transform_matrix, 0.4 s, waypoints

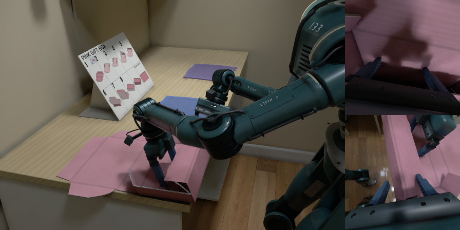R 408 -5 865, 21 54 -81, 97 -1 25, 71. L 485 142 817, -31 1 -95, -2 -100 0, 110. Base. Camera 221 987 1441, 25 -86 -44, -96 -27 -2
right matrix: -0.128 0.968 0.214 0.408 0.840 -0.008 0.542 -0.005 0.527 0.249 -0.813 0.865; gripper: 0.071
left matrix: 0.952 -0.025 -0.305 0.485 -0.024 -1.000 0.007 0.142 -0.306 0.000 -0.952 0.817; gripper: 0.110
base: 0.000 0.000 0.000

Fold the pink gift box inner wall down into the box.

right matrix: -0.231 0.913 0.336 0.405 0.822 -0.001 0.569 -0.004 0.520 0.408 -0.751 0.871
left matrix: 0.950 -0.031 -0.312 0.483 -0.030 -1.000 0.010 0.144 -0.312 0.000 -0.950 0.806
